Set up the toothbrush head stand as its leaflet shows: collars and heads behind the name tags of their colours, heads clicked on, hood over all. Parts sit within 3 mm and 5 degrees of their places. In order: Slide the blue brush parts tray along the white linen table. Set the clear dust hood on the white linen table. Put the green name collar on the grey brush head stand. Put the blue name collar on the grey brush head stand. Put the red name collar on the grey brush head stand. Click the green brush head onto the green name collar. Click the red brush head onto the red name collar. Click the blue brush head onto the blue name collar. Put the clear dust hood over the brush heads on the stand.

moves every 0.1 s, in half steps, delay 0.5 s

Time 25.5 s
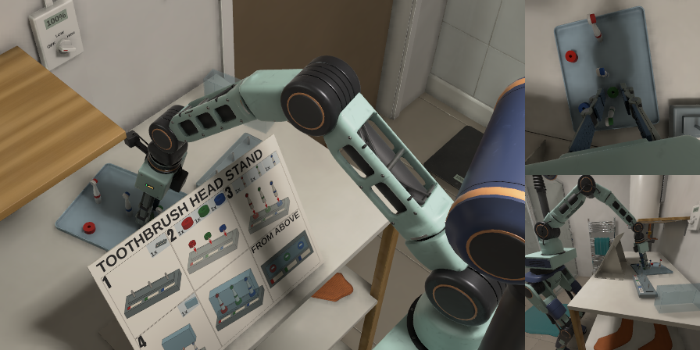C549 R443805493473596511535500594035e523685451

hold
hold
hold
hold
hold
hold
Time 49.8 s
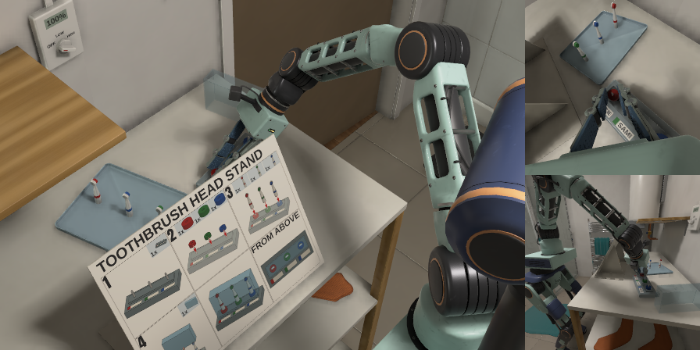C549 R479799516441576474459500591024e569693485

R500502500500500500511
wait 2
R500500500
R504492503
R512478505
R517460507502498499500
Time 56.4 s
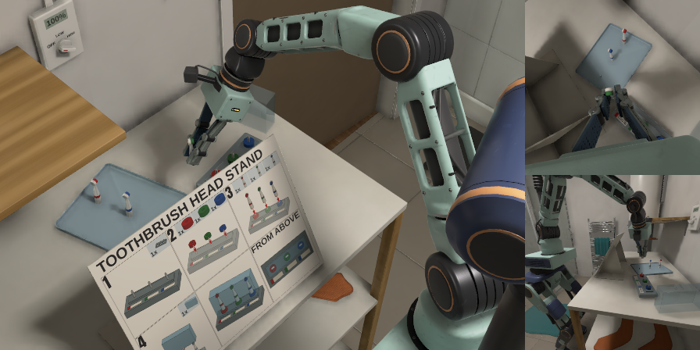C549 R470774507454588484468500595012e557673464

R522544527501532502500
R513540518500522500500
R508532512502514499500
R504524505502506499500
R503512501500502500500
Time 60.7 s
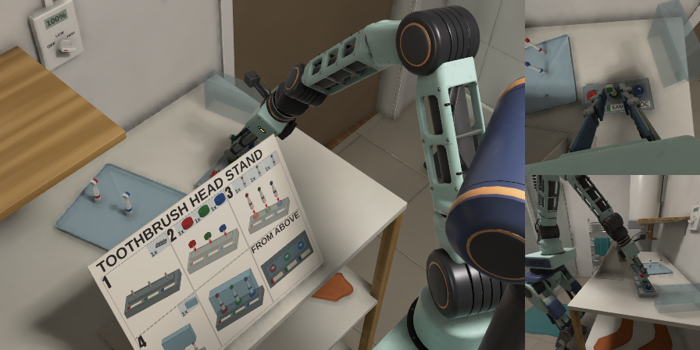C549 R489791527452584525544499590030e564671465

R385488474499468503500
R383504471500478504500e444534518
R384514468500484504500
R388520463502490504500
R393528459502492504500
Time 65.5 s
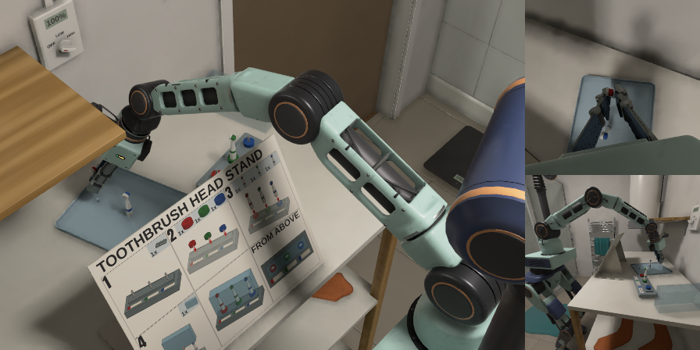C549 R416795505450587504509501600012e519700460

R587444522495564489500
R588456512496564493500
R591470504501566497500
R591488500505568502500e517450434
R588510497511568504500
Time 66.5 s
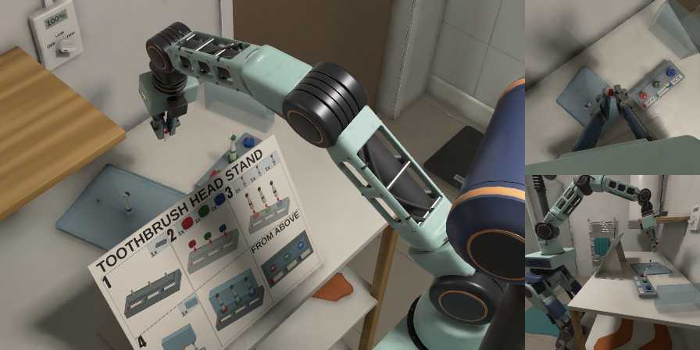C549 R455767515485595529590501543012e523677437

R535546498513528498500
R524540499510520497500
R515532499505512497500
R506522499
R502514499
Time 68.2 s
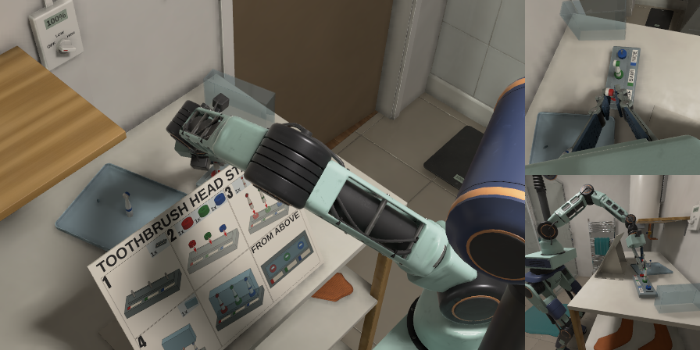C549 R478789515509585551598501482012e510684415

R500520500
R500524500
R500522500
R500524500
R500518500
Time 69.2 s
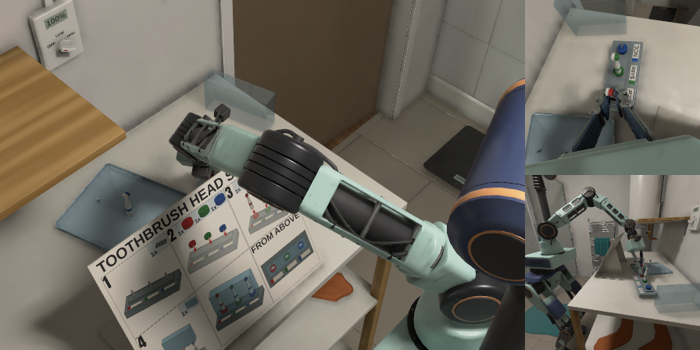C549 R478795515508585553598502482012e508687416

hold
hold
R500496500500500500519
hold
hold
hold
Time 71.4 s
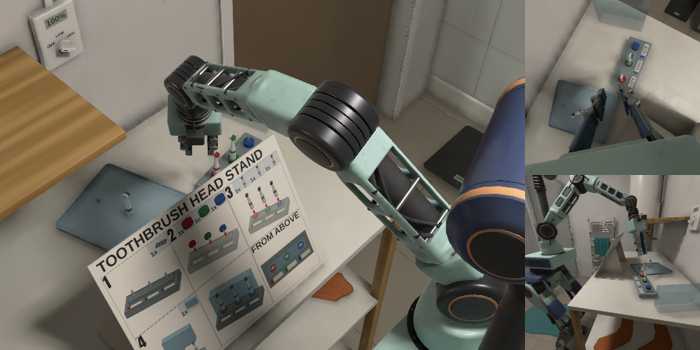C549 R470769506495593535599501510031e524670420

R481496498501432502500
R481504498501432502500
R477510498502432504500e505512542
R473516500502432508500
R470526499503432510500
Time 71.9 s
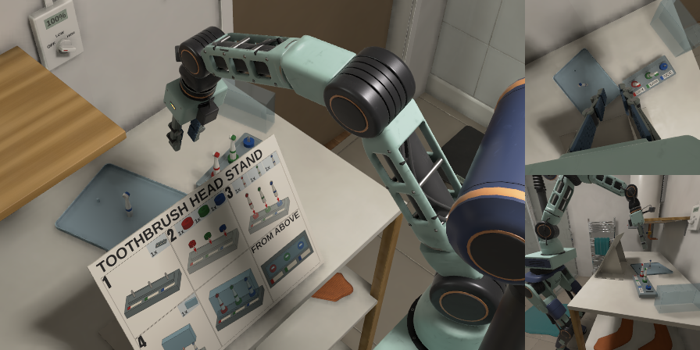C549 R464762505478595523574501567031e536664430

R468536502502436513500
R462546499500436513500
R459554498496436515500
R459558498496438515500
R461560497496446515500
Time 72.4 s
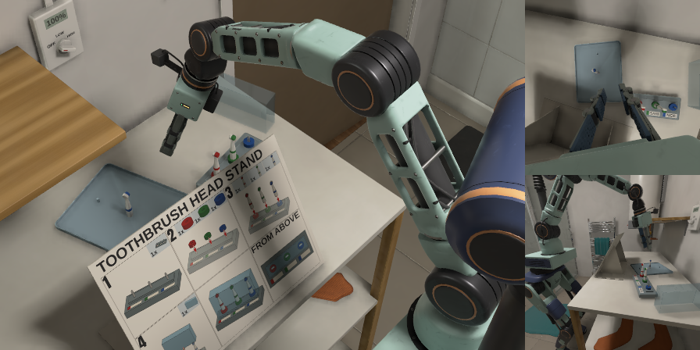C549 R458764504465594506519501598031e540666442

R462558492495452513500
R466556490495460509500
R472550489498470505500
R476544487500480504500
R481536489500488504500
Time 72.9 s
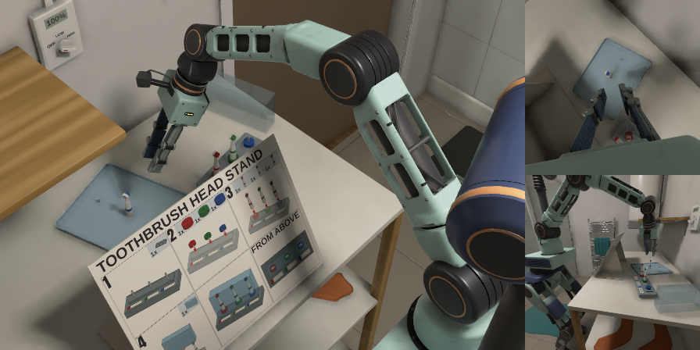C549 R447778504458589481460501592031e537681461

R488526493499494503500
R494514496
hold
hold
R500500500
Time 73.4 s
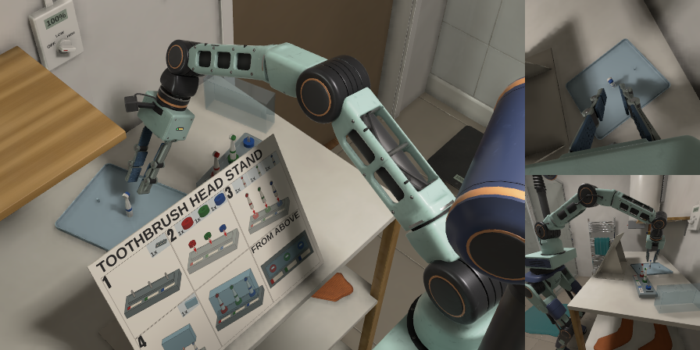C549 R439792501461586466434500575031e530701472

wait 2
R495512494
R489526487
R485536483
R483538484
R484534486
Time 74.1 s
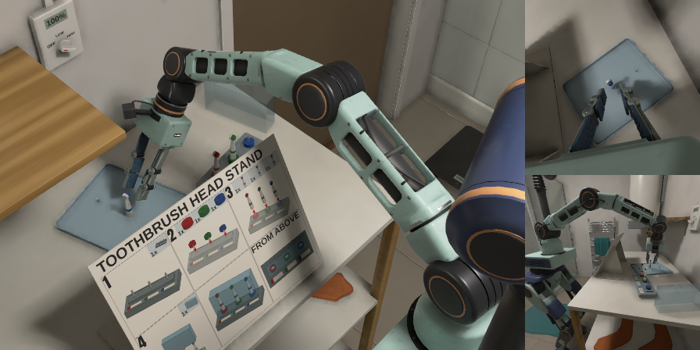C549 R438794500461585465433500574031e528705473

R486528489
R493514495
hold
R500500500
hold
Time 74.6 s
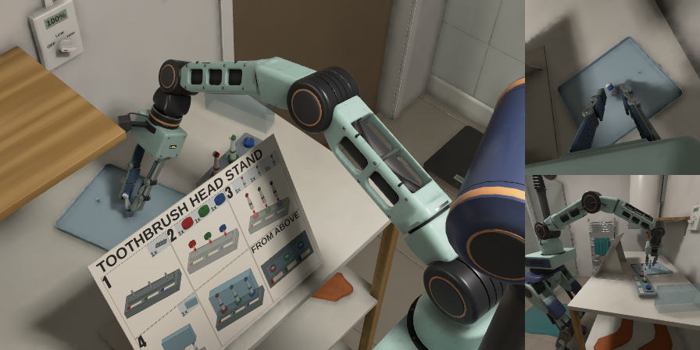C549 R435801497461585465433500574031e526708472

hold
hold
R500500500500500500469
hold
hold
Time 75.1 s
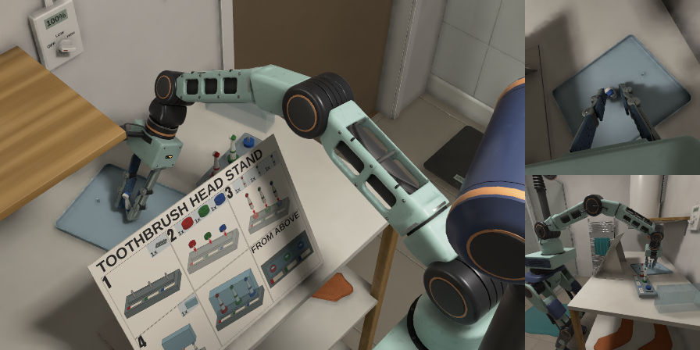C549 R433805496461585465433500574031e524710472

hold
hold
hold
hold
hold
R500486500
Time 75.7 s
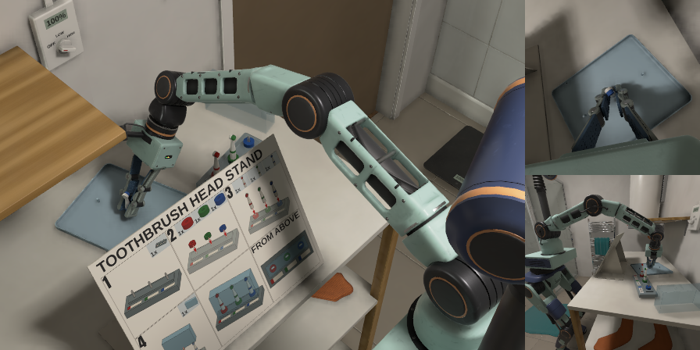C549 R433805496461585465433500574012e524711472

R500470500
R504458503500502500500
R506450508500506500500
R516444523501520497500
R528444540501534497500e530432483
R540446554499544498500
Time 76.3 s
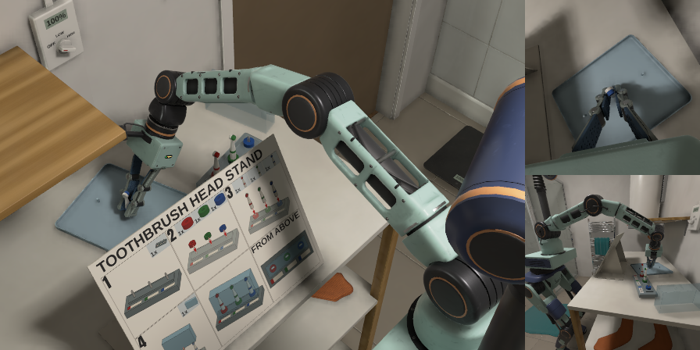C549 R433804496461585465433500574012e524710472

R549448567500554500500
R557456575500556500500
R561462579498558501500
R567472581499558498500
R571480577501558497500
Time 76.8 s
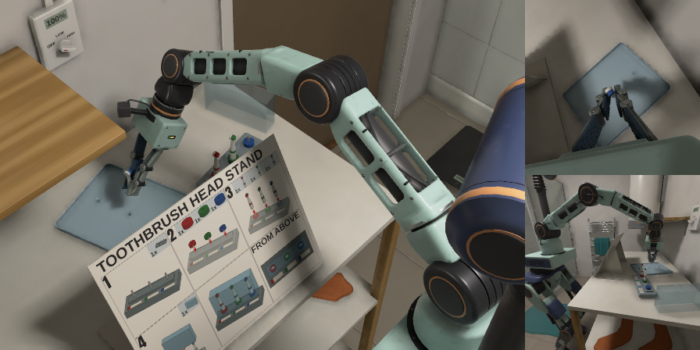C549 R436791500457586472445500583012e529698470

R577484576501560497500
R582490571500558496500
R585500563500558496500
R586508547499558498500
R586514529500558500500
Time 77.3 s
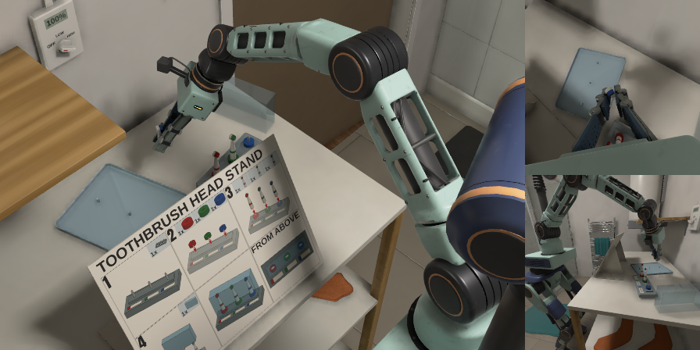C549 R452779520448585497494501600012e541681465

R577520516502552499500
R565524506502544499500
R556526501502538499500
R545528500501530497500
R533528499499522498500
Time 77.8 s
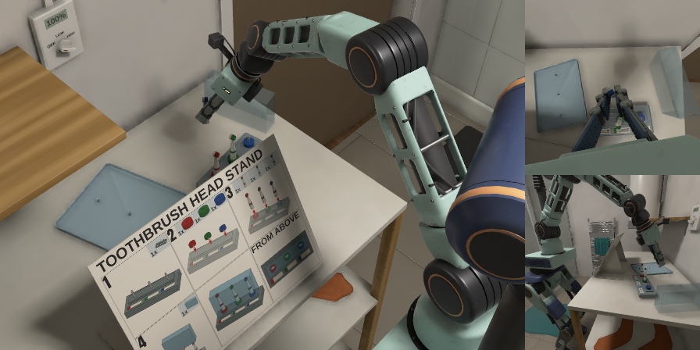C549 R475778538455586524549501587012e546672458

R520526499499514498500
R509520500500508500500
R502512499
hold
hold
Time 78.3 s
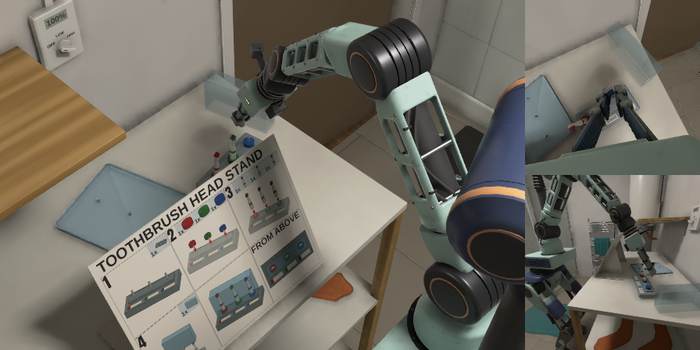C549 R492784540468585541579500561012e545669451

hold
hold
R499506498504498500500
R501510497506498499500
R501512497506498499500
R499512498
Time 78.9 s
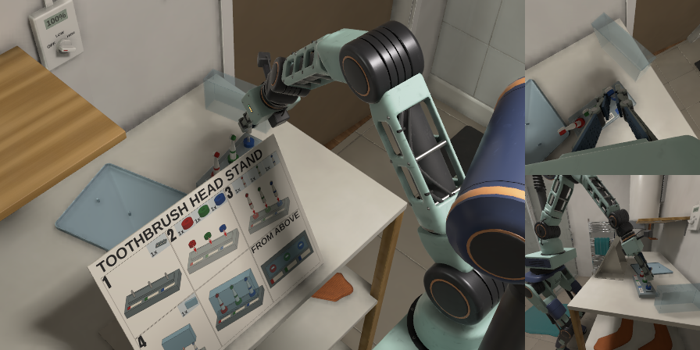C549 R495788540471585543583500555012e543670451

R500514500
R500514500
R500514500
R500516500
R501520497
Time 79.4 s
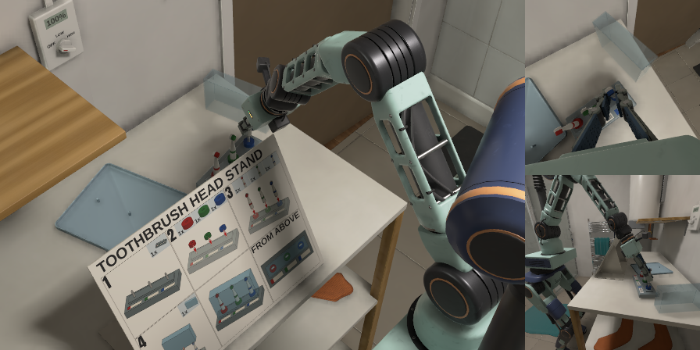C549 R495790540471584546583498556012e544670452

R501522497
R501522497
R499524498
R499524498
hold
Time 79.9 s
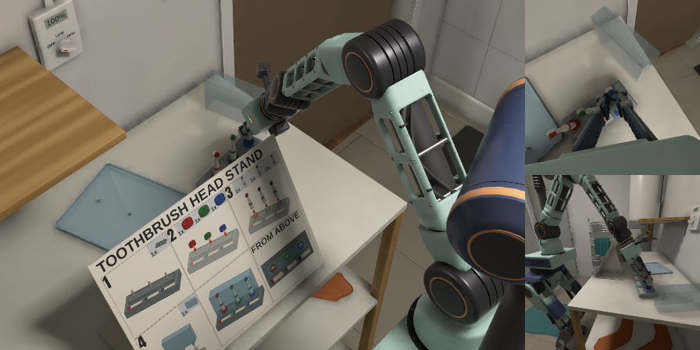C549 R495793540471583547583498556012e544671455

hold
R501506497
R501498497
R501496497
hold
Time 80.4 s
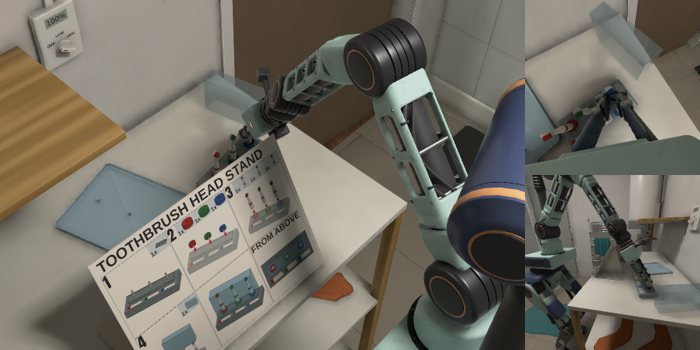C549 R495796540470583547583497556012e545673457

hold
R499496498500500500523
hold
hold
hold
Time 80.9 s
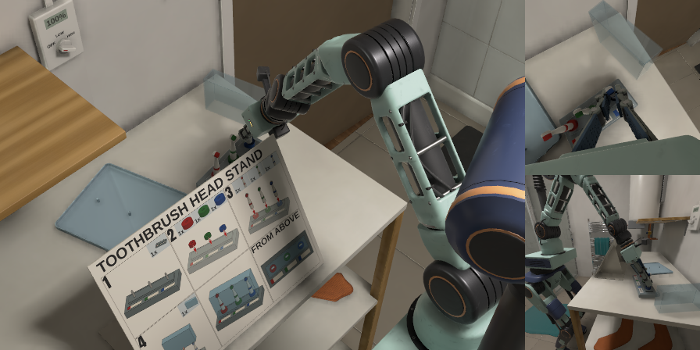C549 R495796540471584546583498556012e544672456

hold
hold
R502498499
R505486493
R511470486500498500500
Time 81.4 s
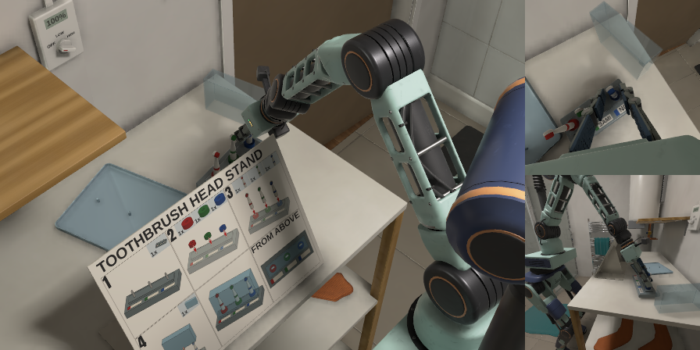C549 R495795540471584546583498556033e544672456

R517450480498492501500
R523440484495484498500e536466469
R521438501493470495500e538478486
R518440518489454492500e541490511
R518444542491448491500
R516448559493448495500
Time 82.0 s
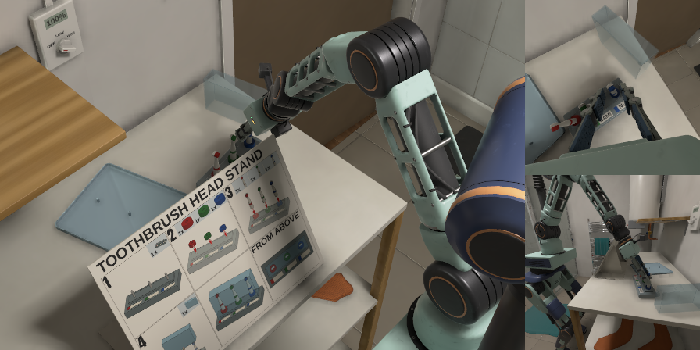C549 R496791537470584546582498558035e546670454

R509464578498466501500
R504482594504486509500
R495508585505498511500
R490526570504502509500
R487538546
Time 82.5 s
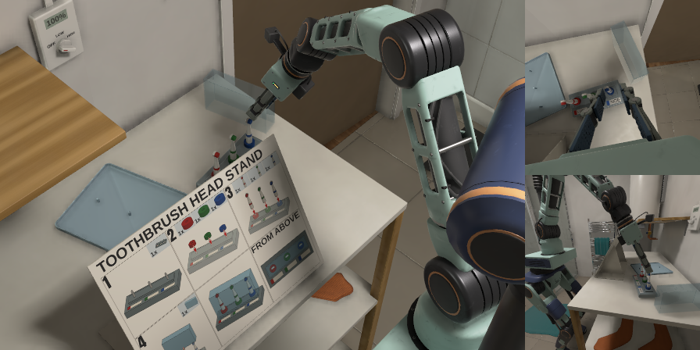C549 R502774542462588528556498583035e556665453

R486538525502502504500
R486532513
R493522508501502502500
R496510502
R500502500
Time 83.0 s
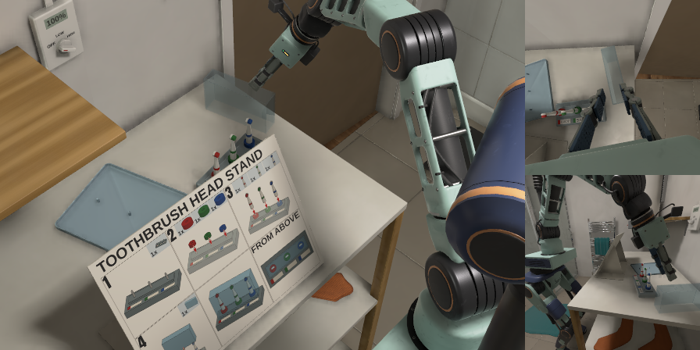C549 R501774563455586524547500588035e559677469

R500500500
hold
hold
R500500500500500500524
hold
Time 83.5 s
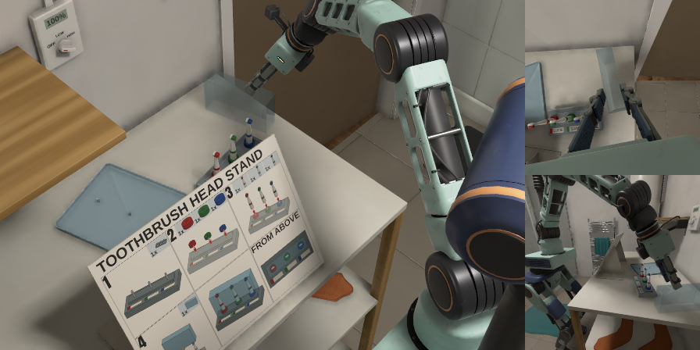C549 R499781565454585525548500588035e558682474

hold
hold
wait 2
R498504501
R495512503
R491522504500502500500
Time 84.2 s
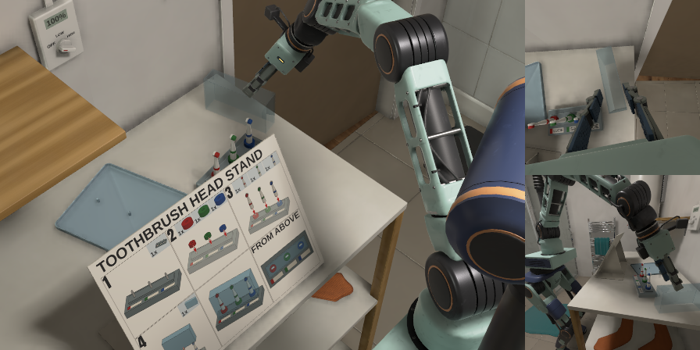C549 R499781565454585525548500588054e558682474

R488530508
R487534506
R487534506
R487530506
R489524505
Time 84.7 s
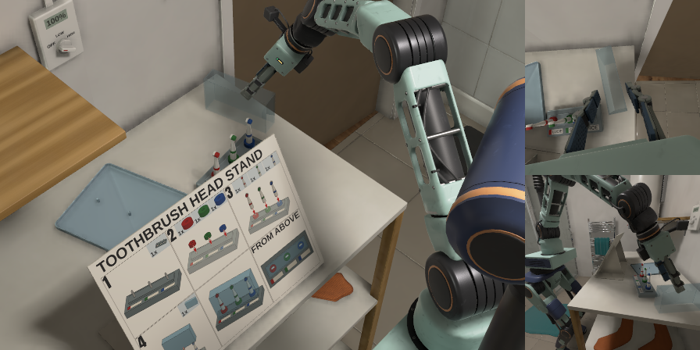C549 R499782565454585525548500588059e557683475

R494518501
hold
R500502500
hold
hold
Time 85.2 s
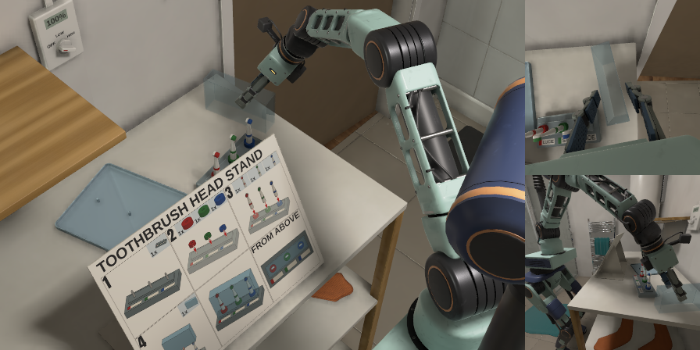C549 R495791568454585525548500588059e555689478

hold
R500500500500500500460
R500500500500500500460
R500500500500500500460
R500500500500500500460
R500500500500500500490
R500500500500500500490
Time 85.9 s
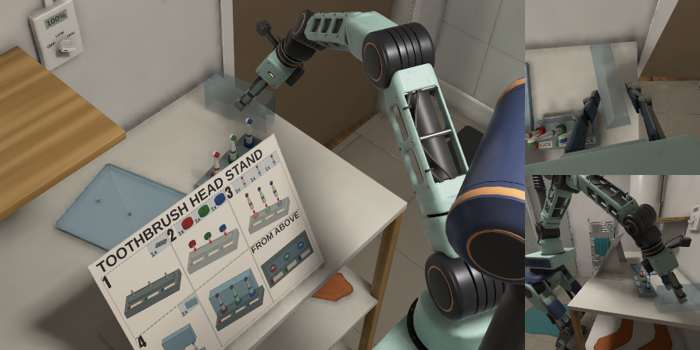C549 R495793568454585525548500587059e555690479

R500500500500500500490
hold
hold
hold
hold
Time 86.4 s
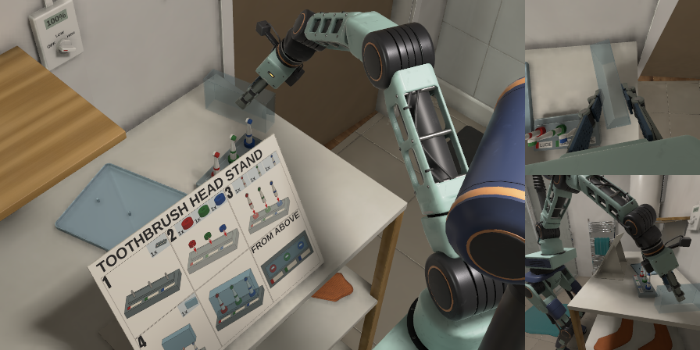C549 R495793568454585525548500588041e555690479

R500486500
R500470500
R503454496
R505444488
R513434476501502502500
R521424461501504502500
R529414446500508500500
R534410437499512498500
R533410430497516499500
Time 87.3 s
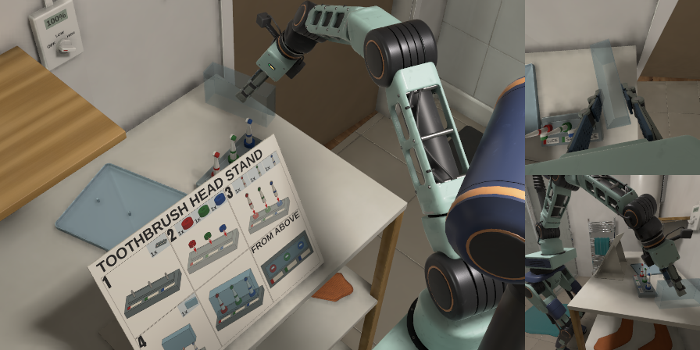C549 R495786567454585525548500587041e555687477

R532410424496522497500
R530414421495530494500
R527418418495538494500
R524422417493544495500
R518428420493550495500
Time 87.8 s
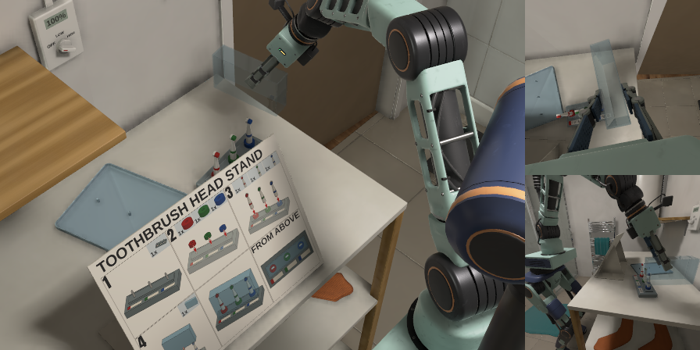C549 R502764554456585530555499583041e560669462

R505450433493556495500
R489474450496560495500
R470498470499564498500
R454520483502566499500
R443540492504564500500
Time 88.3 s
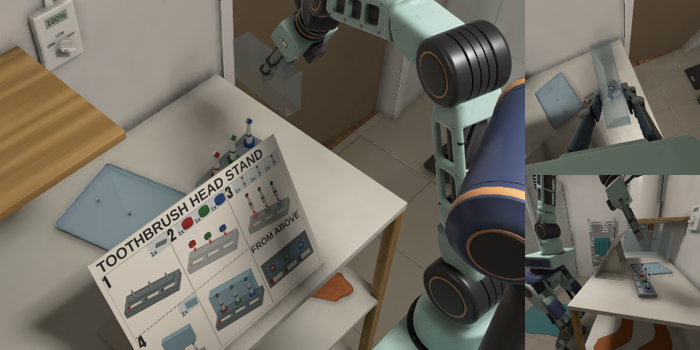C549 R509741532470587539580501560041e565654432

R439550499504562500500
R440554500506558499500
R443552501506550499500
R449550501506544499500
R459546502504538500500
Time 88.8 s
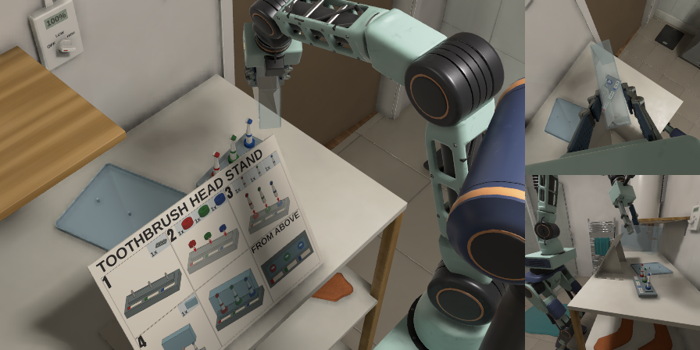C549 R503739521498589546600500506041e560653424

R468542502504528500500
R476536501503520501500
R487528500503512501500
R492522502500506500500
R498510501500502500500
